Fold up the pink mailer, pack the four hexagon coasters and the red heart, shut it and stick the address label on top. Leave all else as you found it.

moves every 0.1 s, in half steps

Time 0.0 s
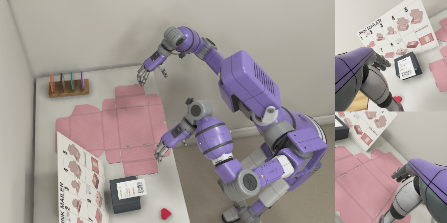C549 R484826584500600500410500456096t515488623i521606624m504606625r487607622e544827636 L504818482500600500590500544096t515512623i521394624m504394625r487393622e562801435

hold
R500506500 L500506500
R498522499e493528495 L498522499e507504494
R498538499e486550492 L498538499e508514492
R500542500e484558491 L500544500e503526493
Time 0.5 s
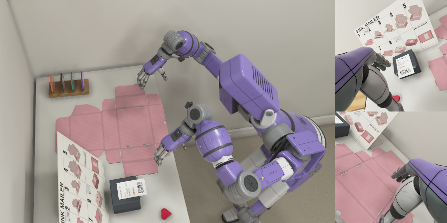C549 R484832584500600500410500456096t515488623i521606624m504606625r487607622e543833635 L503824482500600500590500544096t515512623i521394624m504394625r487393622e563803434

R500536500e486552492 L500536500e500526496
R502524501e488538493 L502522501e502516496
Re492518494 Le503500499
hold
hold
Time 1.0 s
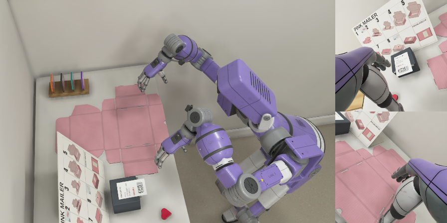C549 R484836584500600500410500456096t515488623i521606624m504606625r487607622e540841634 L504828482500600500590500544096t515512623i521394624m504394625r487393622e564806433

hold
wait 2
R498502499
R494506499498502499500
R487512499495504496500e493514495
R482518497493506495500e489520491
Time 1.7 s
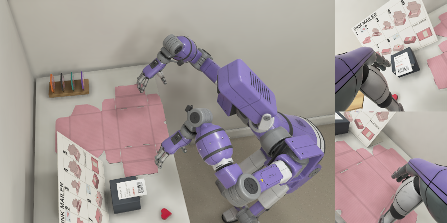C549 R483838584501600498409500458096t515488623i521606624m504606625r487607622e539842633 L504828482500600500590500544096t515512623i521394624m504394625r487393622e564806433

R479524493493506495500e486522487
R475528487492506492500e481524483
R470530478492506492500e476524479
R467532470492506492500e471526472
R466532463494506493500e466526468
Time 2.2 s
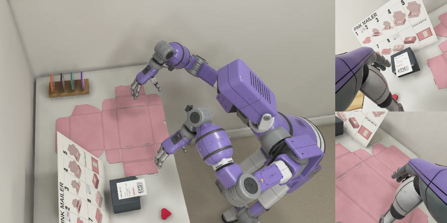C549 R475845579508599491407504463096t515488623i521606624m504606625r487607622e534848628 L504828483500600500590500544096t515512623i521394624m504394625r487393622e564806433

R465528454496504494500e463520464
R464524443498502495500e457514458
R464518437500500496500
R468514434
R470508433504500502500e462496457
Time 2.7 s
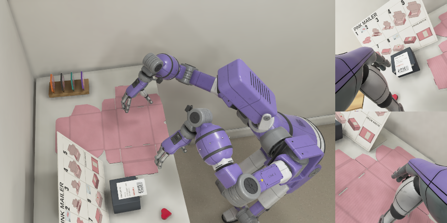C549 R466851564513599490407509464096t515488623i521606624m504606625r487607622e522851616 L503828482500600500590500544096t515512623i521394624m504394625r487393622e564806433

R474502434507498503500e463482460
R477496438509498504500e467478462
R480492446508500506500e470478463
R483490453508500506500e475478467
R486492461508500506500e481478474
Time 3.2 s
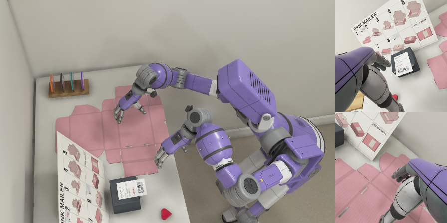C549 R459850548510599498407509464096t515488623i521606624m504606625r487607622e512846606 L503828482500600500590500544096t515512623i521394624m504394625r487393622e564806433

R489490469507500505500e486480481
R494492480505500504500e489484484
R496496489503500503500
hold
R501500498
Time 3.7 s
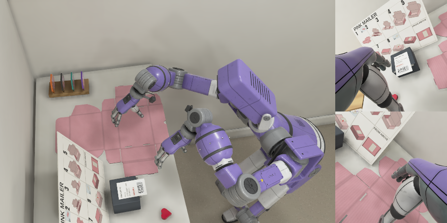C549 R458848543507600503407507465096t515488623i521606624m504606625r487607622e510842602 L503828482500600500590500544096t515512623i521394624m504394625r487393622e564806433

hold
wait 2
L499500502502500501500
L499504506506500501500
L500510515513500499500e502504494
L498514525520500498500e502504494
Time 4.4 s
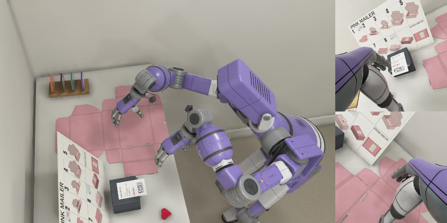C549 R458848543507600502407507464096t515488623i521606624m504606625r487607622e510842602 L503829485500600507590497544096t515512623i521394624m504394625r487393622e564807433

L500516535528500497500e502506494
L501518544535498495500e501512494
L504518552544496495500e502516490
L506514561552494492500e504520486
L510510568559492489500e504522486
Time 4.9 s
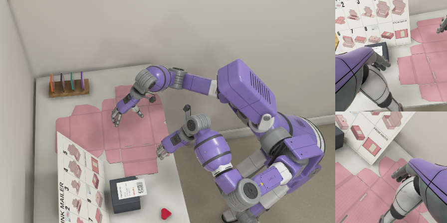C549 R458848543507600502407507465096t515488623i521606624m504606625r487607622e510842602 L505833501505589545588474541096t515512623i521394624m504394625r487393622e564810431

L512502573568488484500e506518485
L514492574573484477500e507522483
L516478573578480471500e508528482
L515464570586476463500e508532482
L509450560592472455500e509532480
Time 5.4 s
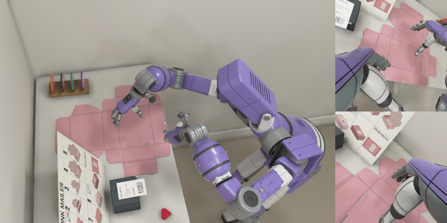C549 R458848543507600502407507464096t515488623i521606624m504606625r487607622e510842602 L509825523509533594567428519096t515512623i521394624m504394625r487393622e566816427

L501438544596470446500e510530482
L491430525597468437500e512530481
L478426506599466427500e512536481
L464428482601464422500e515538480
L448438458604464416500e517534481
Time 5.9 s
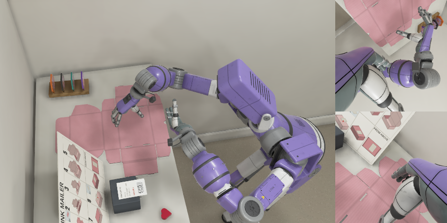C549 R458848543507600502407507464096t515488623i521606624m504606625r487607622e510842602 L502803524469451581512413452096t515512623i521394624m504394625r487393622e569825422

L435452433607464409500
L426478414607466409500
L421506396610466408500
L422532383610464408500
L431542378607462414500
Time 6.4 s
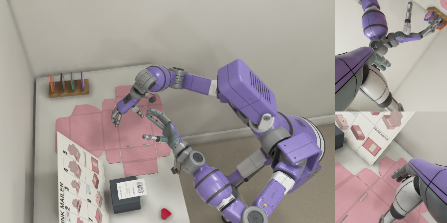C549 R458849543507600502407507464096t515488623i521606624m504606625r487607622e510842602 L479803495407464505495499400096t515512623i521394624m504394625r487393622e573834417

L450524384594462430500
L467500396579464443500
L483494410570464450500e509472493
L496502424562466453500e506476496
L508512436558470451500e509472495
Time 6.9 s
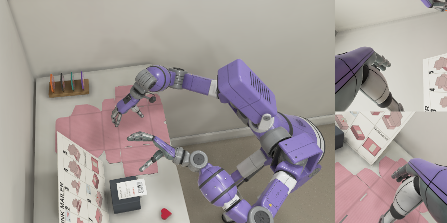C549 R458849543507600503407507465096t515488623i521606624m504606625r487607622e510842602 L472808468409526469541554427096t515512623i521394624m504394625r487393622e577830415

L519522447554472451500
L527536448553468449500
L533556444554464447500e511480496
L540570439554460445500e517484492
L548576440554454445500e514488493
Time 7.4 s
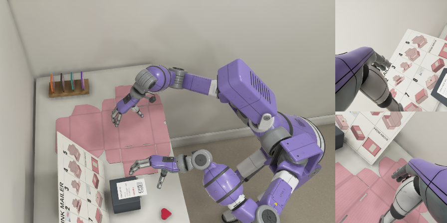C549 R458848543507600502407507464096t515488623i521606624m504606625r487607622e510842602 L483824453448581473585547477096t515512623i521394624m504394625r487393622e580824413

L552570451548454449500e511492494
L554560460540460454500
L556550467535462459500
L552540475529466464500
L547530483522472470500
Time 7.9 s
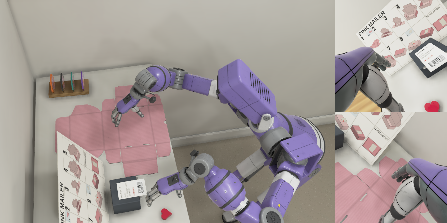C549 R458848543507600502407507464096t515488623i521606624m504606625r487607622e510842602 L499840444491599493597511522096t515512623i521394624m504394625r487393622e583824412

L542524488518476473500
L534518491513480480500e508492497
L525512493509486484500
L515506496505492489500
L507502499
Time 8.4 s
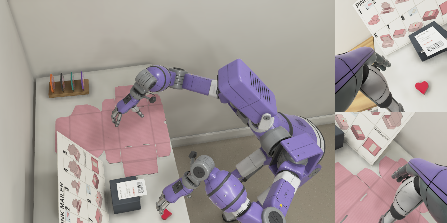C549 R458849543507600503407507465096t515488623i521606624m504606625r487607622e510842602 L507843442506600502593493535096t515512623i521394624m504394625r487393622e585823411

hold
L500500500500500500500
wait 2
B499498499
B497494496
B494487491
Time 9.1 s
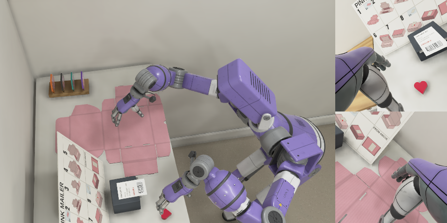C549 R458848545507600503407507465096t515488623i521606624m504606625r487607622e510842604 L506844444506600503593493535096t515512623i521394624m504394625r487393622e584823412

B491480486
B488475482
B487471480
B485468478
B484467477
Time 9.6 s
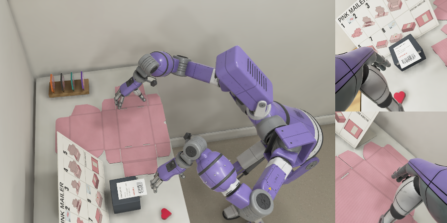C549 R459848572507600502404507471096t515488623i521606624m504606625r487607622e515842626 L501843467507600502596493529096t515512623i521394624m504394625r487393622e576823430

B484467476
B485469477
B487472480
B490477484
B492482488
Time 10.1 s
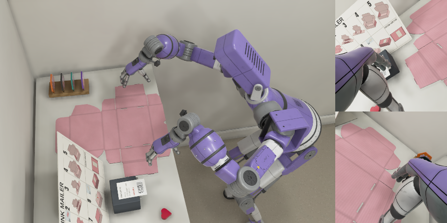C549 R463848603507600501402507479096t515488623i521606624m504606625r487607622e523842652 L496843495507600501598493521096t515512623i521394624m504394625r487393622e568822452

B495489492
hold
hold
hold
hold
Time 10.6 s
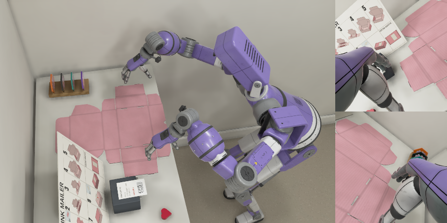C549 R463848607507600501402507480096t515488623i521606624m504606625r487607622e525842657 L495844499507600501598493520096t515512623i521394624m504394625r487393622e567823456

hold
L500500500
hold
hold
hold
R481526518502502496500 L466530507502502496500
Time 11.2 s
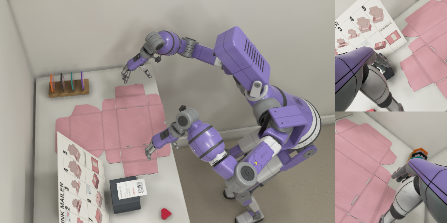C549 R463849608507600501402507480096t515488623i521606624m504606625r487607622e525842657 L495844500507600501598493519096t515512623i521394624m504394625r487393622e567823456

R463552536501502492500 L433560514501502492500
R452564545502502490500 L417576521502502490500
R454562545501502492500 L420574520501502492500
R455558539501504494500 L423572517501502494500
R452560531501504494500 L422572514501502494500
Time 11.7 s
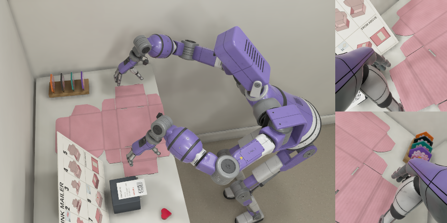C549 R451865619516599502403516483096t515488623i521606624m504606625r487607622e525846657 L474863505516599503597484517096t515512623i521394624m504394625r487393622e554830468

R443562515 L420572504
R444556499503500499500 L425568496500502500500e464520554
R466534494 L454542495e476510535
L484514497e493502510
R500498500
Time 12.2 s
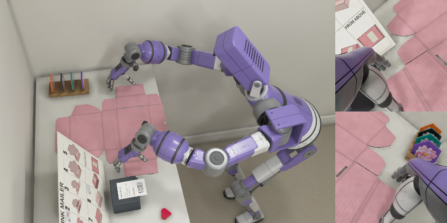C549 R442875620518598503403518484096t515488623i521606624m504606625r487607622e522848650 L461875505518598503597482516096t515512623i521394624m504394625r487393622e546834479

hold
L500500500
Re498514490
R501498498e495530476
Re493538466
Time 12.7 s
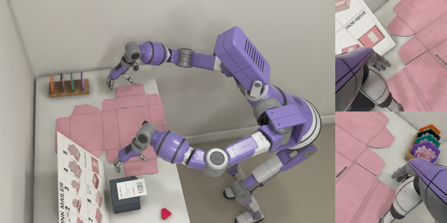C549 R442874620517599503403517484096t515488623i521606624m504606625r487607622e521852648 L461875505517599503597483516096t515512623i521394624m504394625r487393622e546834479

Re492536464
Re493536460
Re493532456
R500500500e492528453
Re492526448
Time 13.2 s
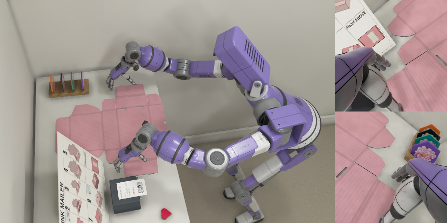C549 R442875620517599502403517484096t515488623i521606624m504606625r487607622e519861637 L461875505517599503597483516096t515512623i521394624m504394625r487393622e546834479

Re492520448
Re493516447
Re494510463
hold
hold
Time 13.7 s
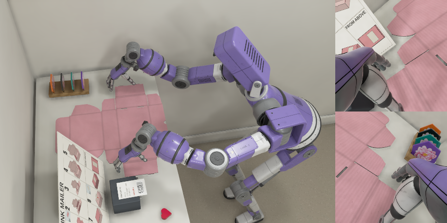C549 R442875620517598503403517484096t515488623i521606624m504606625r487607622e517865626 L461875505517599503597483516096t515512623i521394624m504394625r487393622e546834479

hold
hold
R500518500 L500518500
R502534501 L502532501
R502530501 L502530501
R500518500 L501518498
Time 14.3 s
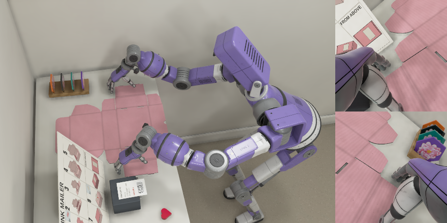C549 R442880620517598503403518484096t515488623i521606624m504606625r487607622e519867627 L462879505517599503597483516096t515512623i521394624m504394625r487393622e546836478

R500512500 L501514498
R500512500 L500510500
hold
L500508500
hold
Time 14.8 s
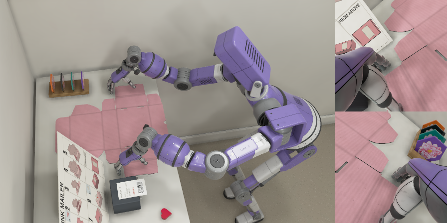C549 R442881620516599503403516484096t515488623i521606624m504606625r487607622e519869627 L462881505516599503597484516096t515512623i521394624m504394625r487393622e547837478

hold
R508506501 L506504501
R514502502m500501501 L512502503
R516502503 L516502503m500501501
R516502503 L518502503m500502501
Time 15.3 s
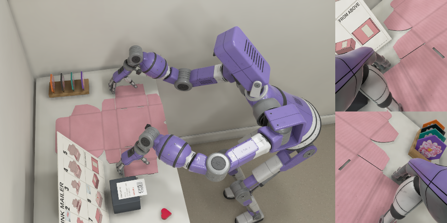C549 R445880620516599503403516484096t515488623i521606624m504609625r487607622e520870627 L464881505516599503597484516096t515512623i521394624m504391625r487393622e548838476

R524504506m500497501 L523502503m500503501
R532504507m500496501 L532502507
R542504509m500495501 L542502509m500504501
R551504509 L548502510m500504501
R556504511m500495501 L554502510e527500468
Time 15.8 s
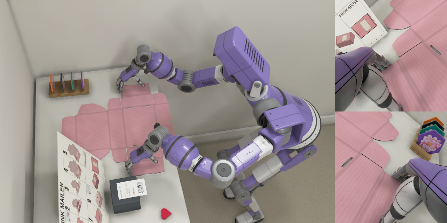C549 R455880622516599503403516484096t515488623i521606624m504608625r487607622e525876630 L474880507516599503597484516096t515512623i521394624m504393625r487393622e553839469

R558504512m500495501 L558502512m500504501e526500470
R556502511 L556502511e525500472
R554504512e530516541 L552502510
R546504509e530504557 L544502508m500503500
R536504507m500497500e524500545 L534502508
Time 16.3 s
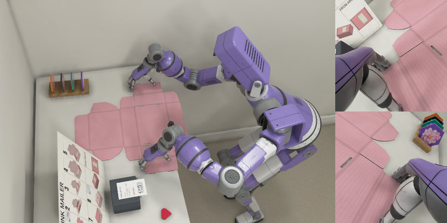C549 R469880625516599503403516484096t515488623i521606624m504606626r487607622e533882639 L488880510516599502597484516096t515512623i521394624m504395626r487393622e560839462

R520504504e511498524 L518502503m500502500
L506502501
Rm500498500 Lm500501500
Rm500499500 Lm500501500
R498498499499500497500 Lt500498501i500503501m500504500r500503500
R485470495494506493500m500499501e478464516 Lt500495501i500505501m500506500r500505500
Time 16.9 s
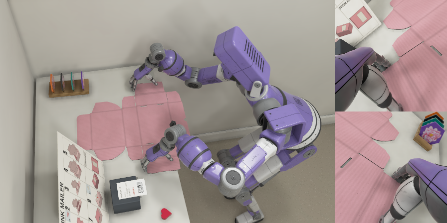C549 R470880625517599503403517484096t515488623i521606624m504605625r487607622e535881642 L490881510516599503597483516096t515512623i521394624m504395625r487394622e561839461

R472442490491514492500m500500501e462432527 L501498503r500505500
R467444490487520490500m500502500e462434516 L501478518501508503500t500497501i500503501m500502501r500504500
R468460488481526489500e469450502 L504458537501516507500t500492502i500505501m500502500
R471474487479528489500e474462495 L512468553502524510500t500487503i500508502m500504501
R471478487480528487500e477466492 L520490563502530510500t500500499i500501500m500501500
